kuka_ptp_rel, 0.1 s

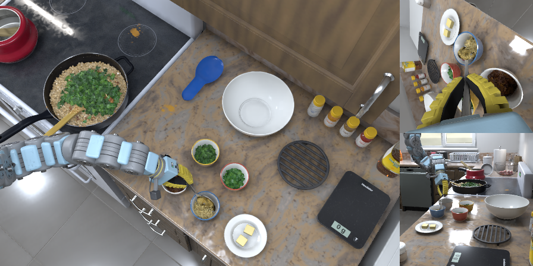R joints -43 -1 -17 34 143 27 64, 518 295 108, 61 23 -76, -52 -60 -61, 3. Torso joints 536. Base. Camera 737 8 1375, -20 33 -92, 87 48 -1

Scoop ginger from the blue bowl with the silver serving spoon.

PTP_REL {A1 0.46, A2 0.41, A3 -0.72, A4 -0.16, A5 -1.86, A6 0.53, A7 -4.83}
GRIP(0.0)
